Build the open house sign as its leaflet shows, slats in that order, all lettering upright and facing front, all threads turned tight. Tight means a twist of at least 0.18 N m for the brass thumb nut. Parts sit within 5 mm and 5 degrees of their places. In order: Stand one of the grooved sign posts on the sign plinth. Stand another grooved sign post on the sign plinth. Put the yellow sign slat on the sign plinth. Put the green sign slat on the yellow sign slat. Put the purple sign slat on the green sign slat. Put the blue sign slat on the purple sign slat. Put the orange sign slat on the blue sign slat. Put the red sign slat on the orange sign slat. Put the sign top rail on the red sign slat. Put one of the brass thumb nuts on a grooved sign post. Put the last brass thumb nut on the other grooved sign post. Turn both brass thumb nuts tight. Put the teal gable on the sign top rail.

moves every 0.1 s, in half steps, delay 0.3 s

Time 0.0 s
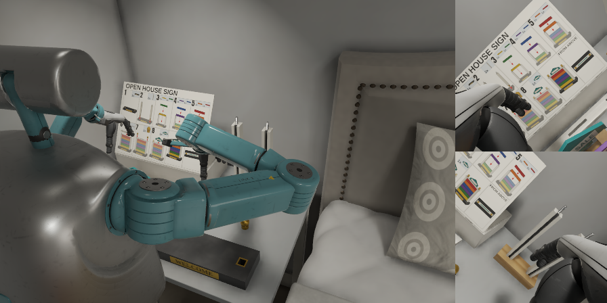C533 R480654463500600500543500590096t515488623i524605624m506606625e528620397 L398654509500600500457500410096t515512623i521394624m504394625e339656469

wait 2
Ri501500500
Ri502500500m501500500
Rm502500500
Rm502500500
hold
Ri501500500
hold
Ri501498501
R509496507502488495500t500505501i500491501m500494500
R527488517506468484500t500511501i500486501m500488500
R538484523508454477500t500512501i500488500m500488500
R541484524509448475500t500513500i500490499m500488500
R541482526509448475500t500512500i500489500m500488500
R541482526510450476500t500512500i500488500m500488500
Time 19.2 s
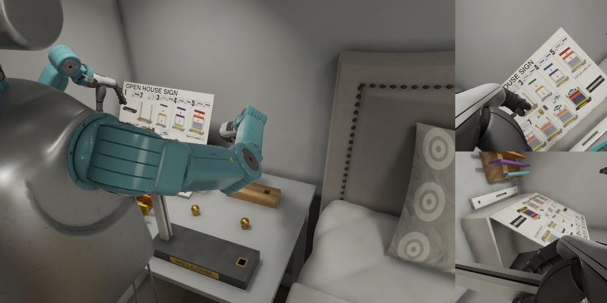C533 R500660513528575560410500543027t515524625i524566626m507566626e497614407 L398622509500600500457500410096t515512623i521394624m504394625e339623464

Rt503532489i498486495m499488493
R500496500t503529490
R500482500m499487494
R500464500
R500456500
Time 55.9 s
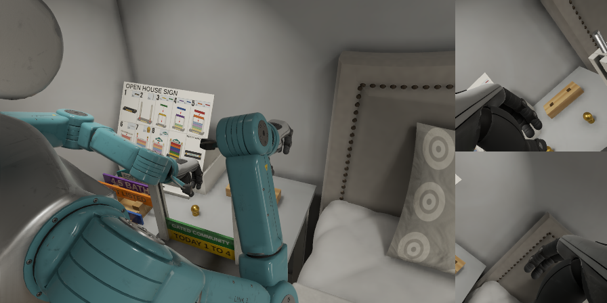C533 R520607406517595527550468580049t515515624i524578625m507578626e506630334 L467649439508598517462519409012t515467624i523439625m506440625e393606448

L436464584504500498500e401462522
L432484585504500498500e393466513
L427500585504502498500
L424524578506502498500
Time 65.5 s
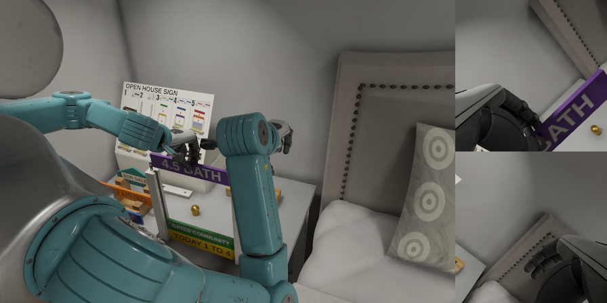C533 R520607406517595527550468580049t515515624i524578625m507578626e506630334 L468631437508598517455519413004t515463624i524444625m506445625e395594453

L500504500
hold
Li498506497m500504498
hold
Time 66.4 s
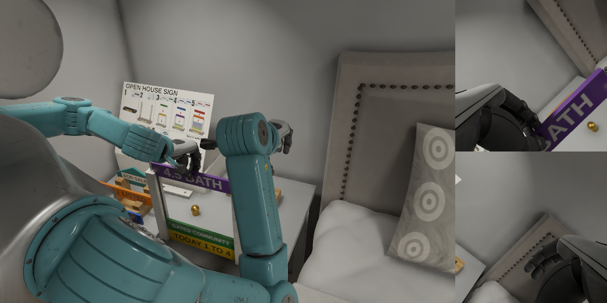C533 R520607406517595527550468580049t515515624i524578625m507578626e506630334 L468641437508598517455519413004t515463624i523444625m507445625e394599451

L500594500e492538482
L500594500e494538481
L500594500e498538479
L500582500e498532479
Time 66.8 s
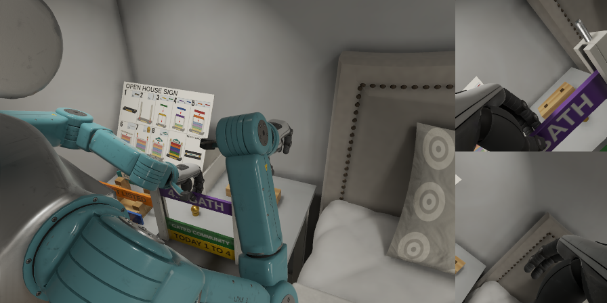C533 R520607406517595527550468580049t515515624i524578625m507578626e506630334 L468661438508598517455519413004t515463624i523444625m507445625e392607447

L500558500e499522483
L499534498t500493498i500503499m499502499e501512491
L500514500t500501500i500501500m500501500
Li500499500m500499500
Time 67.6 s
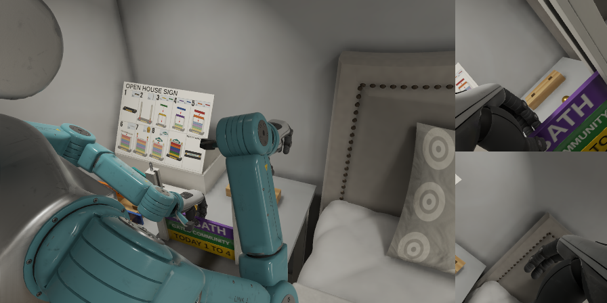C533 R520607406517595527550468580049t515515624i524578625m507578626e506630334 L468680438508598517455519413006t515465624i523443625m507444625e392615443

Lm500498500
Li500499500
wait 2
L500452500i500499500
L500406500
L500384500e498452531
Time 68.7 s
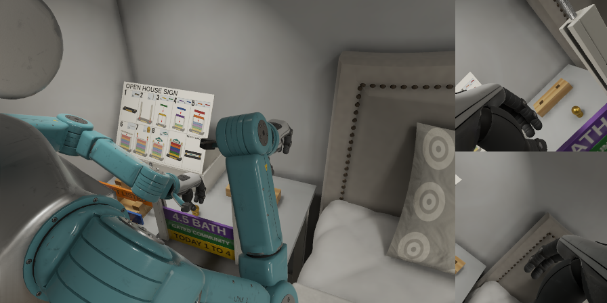C533 R520607406517595527550468580049t515515624i524578625m507578626e506630334 L468661437509598517455519413012t515467624i523439625m507440625e392609447

L461472582496500502500e427464529
L453502598e413472521
L451516601498500501500e414480512
L451522601498500501500e421480508
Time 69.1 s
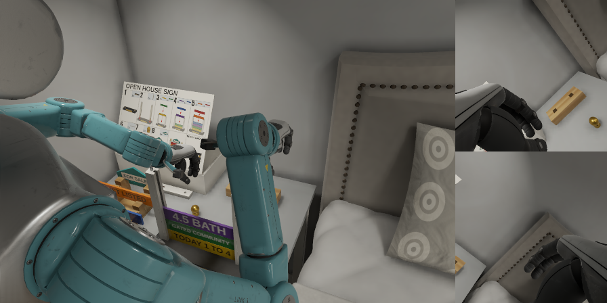C533 R520607406517595527550468580049t515515624i524578625m507578626e506630334 L463644448508598516455518413012t515467624i523439625m507440625e383597454

L451524601496498502500
L452524603
L451524601498500501500
L447526596498500501500
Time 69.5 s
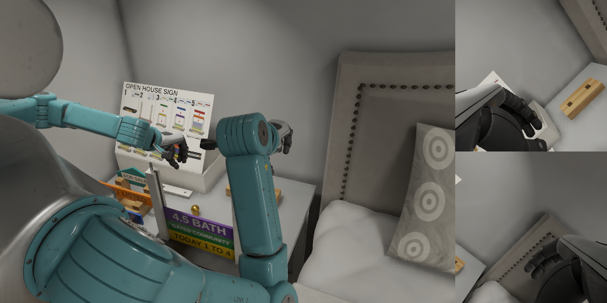C533 R520607406517595527550468580049t515515624i524578625m507578626e506630334 L454647466507599515455516412012t515467624i523439625m507440625e370594456

L440528590498500501500e456486495
L429538573496498502500e453488492
L417546550496498502500e446494486
L408556519496498502500e439498480
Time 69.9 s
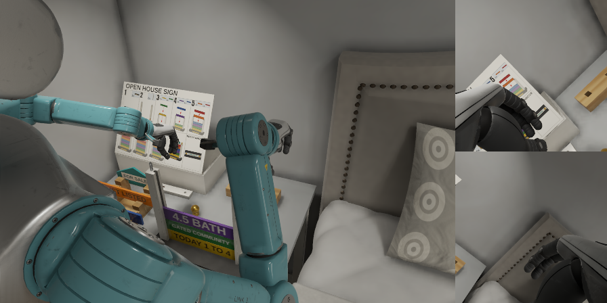C533 R520607406517595527550468580049t515515624i524578625m507578626e506630334 L441654489506599512455514412012t515467624i523439625m507440625e356591455

L406556494496500502500
L406558479496500502500
L406558473496498502500
L408558472494498502500
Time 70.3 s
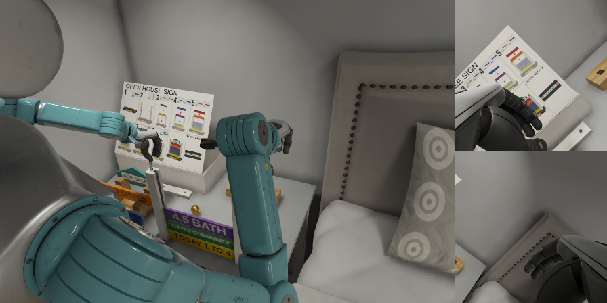C533 R520607406517595527550468580049t515515624i524578625m507578626e506630334 L425663495505599510456511411012t515467624i523439625m507440625e348590453

L408558472494500502500
L408558472494500502500
L410560473
L425566477496498502500
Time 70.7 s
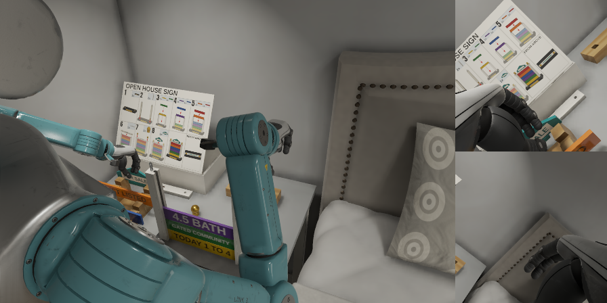C533 R520607406517595527550468580049t515515624i524578625m507578626e506630334 L403677489503600506456507410012t515467624i523439625m507440625e333589445

L447570481
L472574490
L490570496e526540504
L499544498e521526504
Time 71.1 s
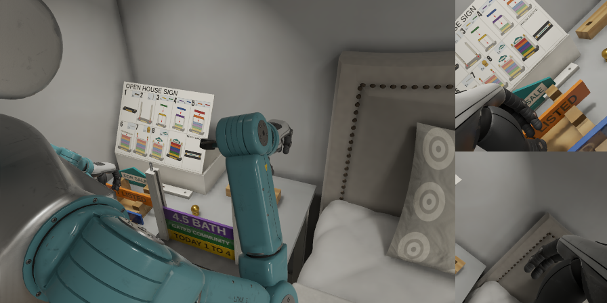C533 R520607406517595527550468580049t515515624i524578625m507578626e506630334 L387690484502600504457504410012t515467624i523439625m507440625e328591442

L503514501
hold
hold
hold
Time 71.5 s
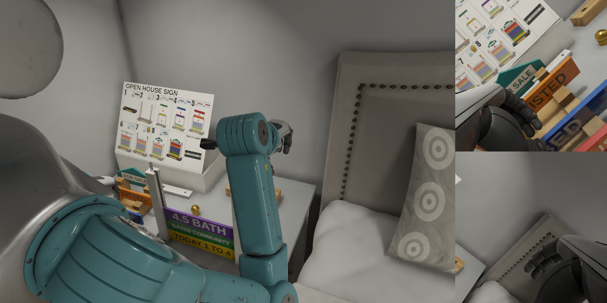C533 R520607406517595527550468580049t515515624i524578625m507578626e506630334 L386700483502600503457504410012t515467624i523439625m507440625e332596442

hold
hold
L499498503
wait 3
L499520498
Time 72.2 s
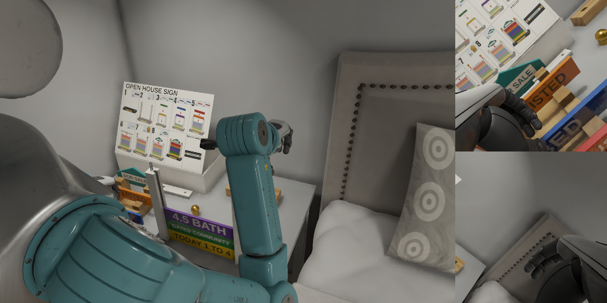C533 R520607406517595527550468580049t515515624i524578625m507578626e506630334 L386700484502600504457504410012t515467624i523439625m507440625e332596442

L498536496t500497500i500501500m500502500
L500528496t500495500i500503500m500504500
Lt500495500m500504500
Lt500495500i500504500m500505500
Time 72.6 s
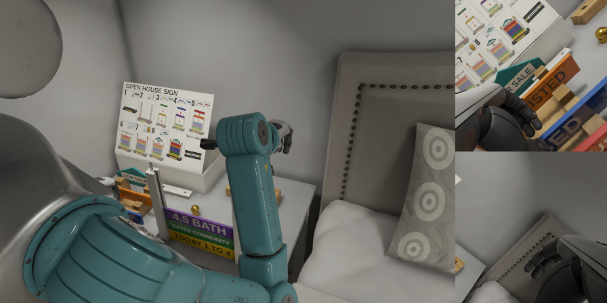C533 R520607406517595527550468580049t515515624i524578625m507578626e506630334 L386703483502600503457504410012t515467624i523439625m507440625e333597442

Lt500500499i500504500m500502500
Lt500501500m499500500
Lt501494499i500500499m499502499
Lt501487497i500501499m499504498
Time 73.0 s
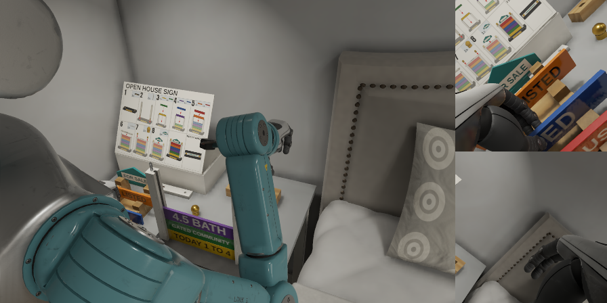C533 R520607406517595527550468580049t515515624i524578625m507578626e506630334 L386705483502600504457504410006t515463625i523443625m507443626e334600441

Lt502482494i499503498m500507497
Li499506498
L499496503m500508496
L501476502m499509496
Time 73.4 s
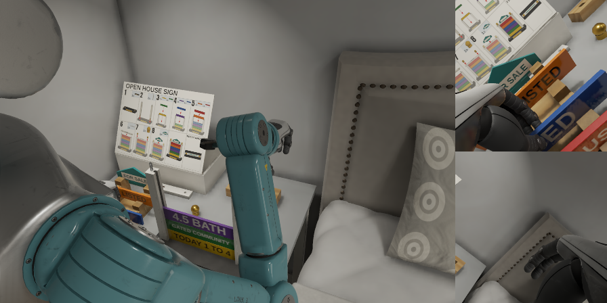C533 R520607406517595527550468580049t515515624i524578625m507578626e506630334 L385705483502600504457504410004t515462625i524443625m506443625e334600442

L501450502
L500426500
L500418500
L499444498
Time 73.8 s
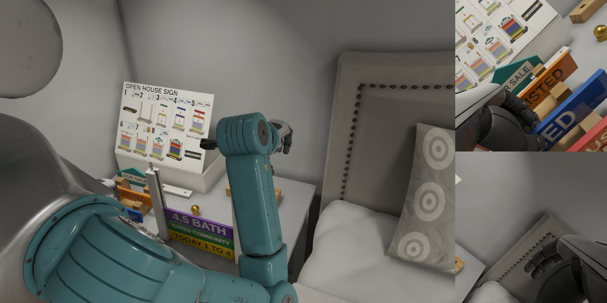C533 R520607406517595527550468580049t515515624i524578625m507578626e506630334 L386700483502600504457504410003t515461624i524443625m507443625e332596442

hold
L500498500
hold
hold
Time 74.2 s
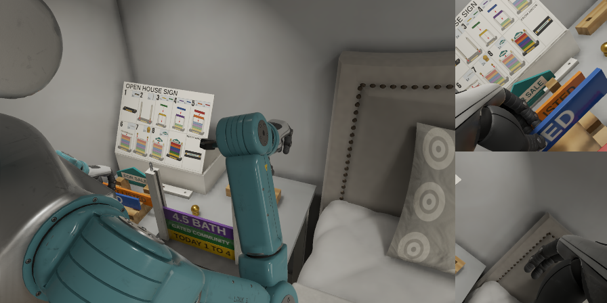C533 R520607406517595527550468580049t515515624i524578625m507578626e506630334 L385688483502600504457504410003t516461624i524443625m506444625e327589441

L538472497
L575442492
L592428492
L590430492500502500500
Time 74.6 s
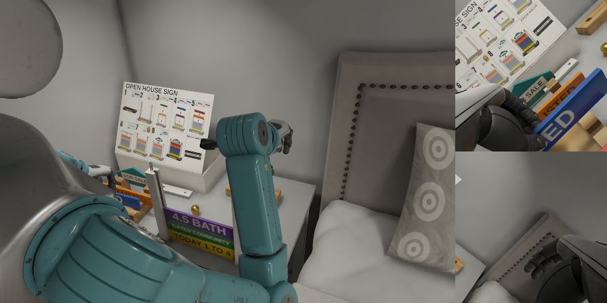C533 R519607406517595527550468580049t515515624i524578625m507578626e506630334 L388686483502600504457504410003t516461624i524443625m506444625e327588441

L590430492
L589430490e542498528
L591428490
L590428492502500499500
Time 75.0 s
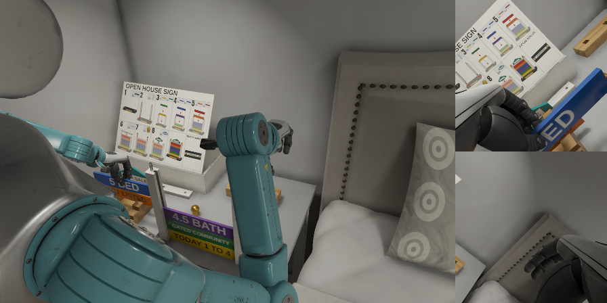C533 R520607406517595527550468580049t515515624i524578625m507578626e506630334 L407671481502600504456504410003t516461624i524443625m506444625e332588445

L590430492
L589430490
L589430490500502500500t500486495
L589430490
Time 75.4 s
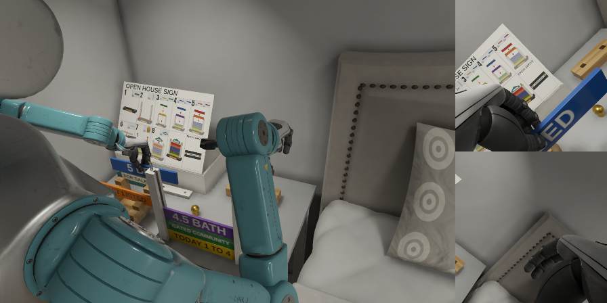C533 R520607406517595527550468580049t515515624i524578625m507578626e506630334 L426656479502600504456505410003t516461624i524443625m506444625e344588451

L589430480502502499500e581486522
L584432469e579484518
L576438448e577486513
L565446429502502499500e577490507
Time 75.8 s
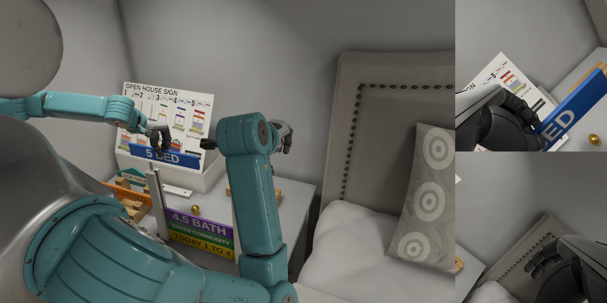C533 R520607406517595527550468580049t515515624i524578625m507578626e506630334 L443643477502600504455505411003t515461624i524443625m506444625e355588455

L551454411504502498500e572494502
L541462402e571496498
L534468396502502499500e576496494
L533472397502502499500
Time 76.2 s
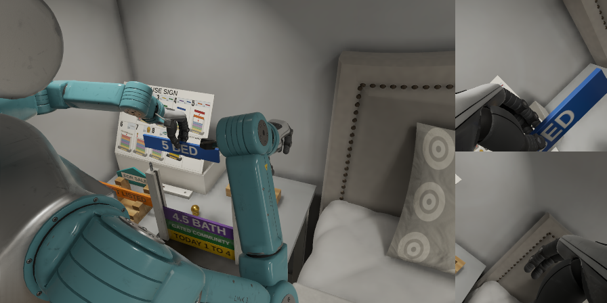C533 R520607406517595527550468580049t515515624i524578625m507578626e506630334 L458631465503600506455507411003t515461624i524443625m506444625e372585458

L528488412502502499500
L521504432
L510510463
L503504488
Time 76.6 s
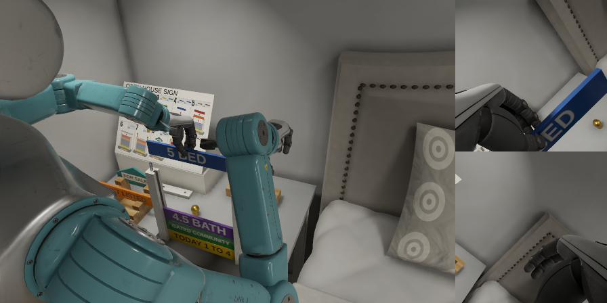C533 R520607406517595527550468580049t515515624i524578625m507578626e506630334 L465624444504600508454509412003t515461624i524443625m506444625e387585457

hold
hold
hold
L500514500
L500530500
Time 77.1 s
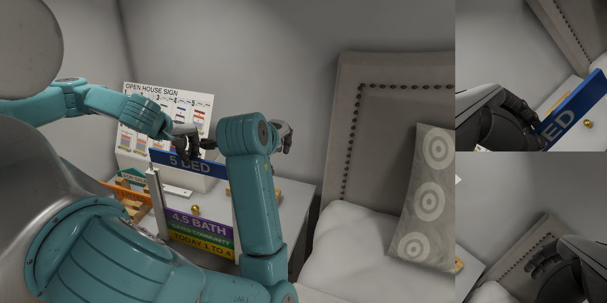C533 R520607406517595527550468580049t515515624i524578625m507578626e506630335 L467626437504600508453509412003t515461624i524443625m506444625e395586455

L500538500
L500536500
L500532500
L500524500
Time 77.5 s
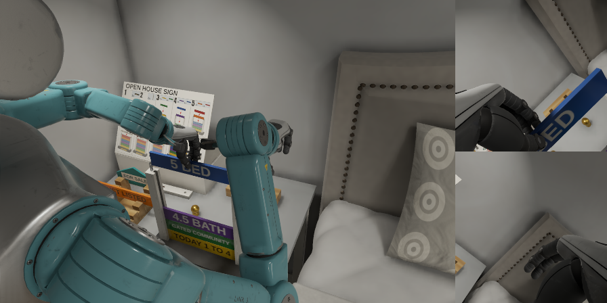C533 R520607406517595527550468580049t515515624i524578625m507578626e506630334 L468631437504600508453509412003t515461624i524443625m506444625e394589454

L500514500
hold
hold
hold
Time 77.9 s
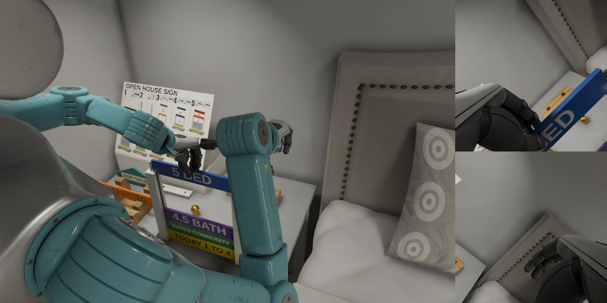C533 R520607406517595527550468580049t515515624i524578625m507578626e506630334 L468636437504600508453509412003t515461624i524443625m506444625e394592454

L500538500e498510496
L500576500e494528492
L500592500e495540487
L500592500e494542485
L499592498e495542483
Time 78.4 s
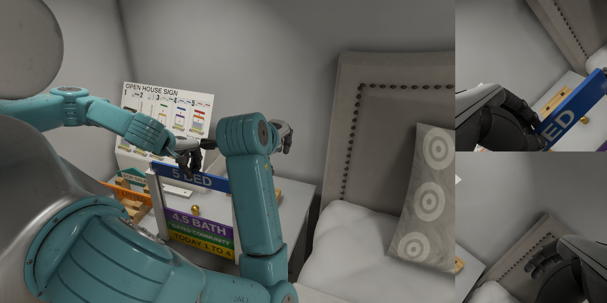C533 R520607406517595527550468580049t515515624i524578625m507578626e506630334 L468639437504600508453509412003t515461624i524443625m506444625e394593454

L499588498e497540482
L498568501
L498544501t500490496i499505498m500506497
L500520500t500496499i500502499m500502499
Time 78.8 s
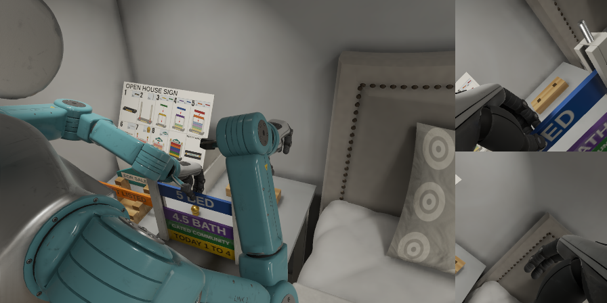C533 R520607406517595527550468580049t515515624i524578625m507578626e506630334 L468661437504600508453509412003t515461624i524443625m506444625e393603450

L500506500t500501500i500499500m500499500
Lt500501500i500498500m500498500
Lt500501500i500498500m500498500
Lt500502500i500497500m500497500
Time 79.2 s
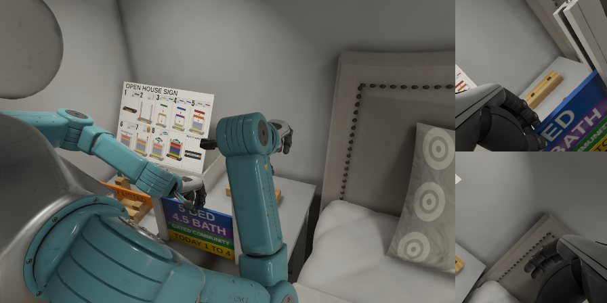C533 R520607406517595527550468580049t515515624i524578625m507578626e506630334 L467669437504600508453509412004t515463625i524443625m507444625e392606448

Lt500503500i500497500
Li500498500m500498500
Lt500502500i500500501
hold
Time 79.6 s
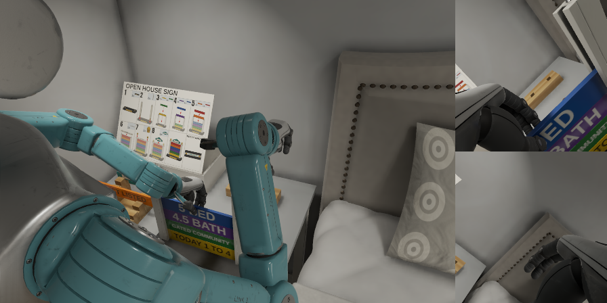C533 R520607406517595527550468580049t515515624i524578625m507578626e506630334 L467669437504600508453509412010t515465625i524439625m507440625e392606448

Li500501500
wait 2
L502454499
L500406500e502458521
L496384506e500444526
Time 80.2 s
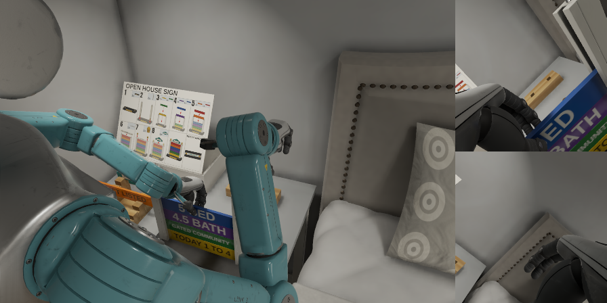C533 R520607406517595527550468580049t515515624i524578625m507578626e506630334 L467669437504600508453509412012t515467625i524440625m507439625e392606448

L490390513e493444525
L474406535499498503500e468446527
L455424558e440450528
L441446575496498502500e415458525
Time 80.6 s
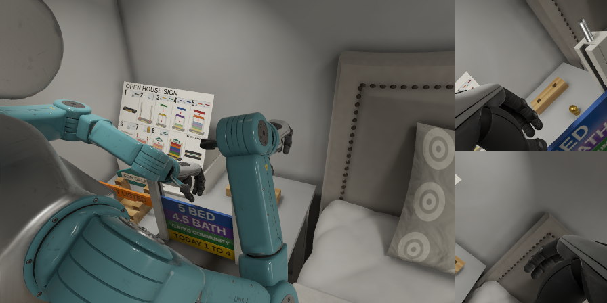C533 R520607406517595527550468580049t515515624i524578625m507578626e506630334 L467653438505600508453509412012t515467625i524440625m507439625e392599452

L433466583496498502500e403464517
L427486585497498503500e395474508
L424500582499498503500e397480498
L421524575498498501500e404488489
